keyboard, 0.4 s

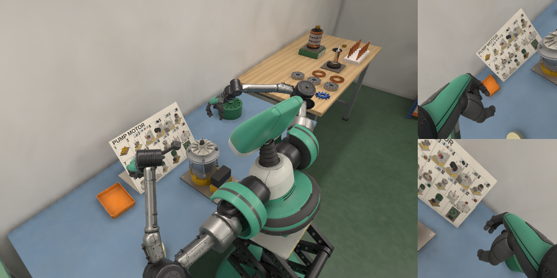R 11 834 1120, 0 100 -2, -82 1 57, 48, tips 15 16 124, 24 78 125, 6 78 125, -10 40 66, -22 39 59. L -237 724 610, 1 100 0, 63 -1 -78, 14, tips 15 -27 124, 15 -68 126, 6 -44 74, -10 -40 66, -21 -40 59. Base. Camera 1056, -2 66 75, 100 3 0

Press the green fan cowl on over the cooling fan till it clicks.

R> d25 f23 w85 e9
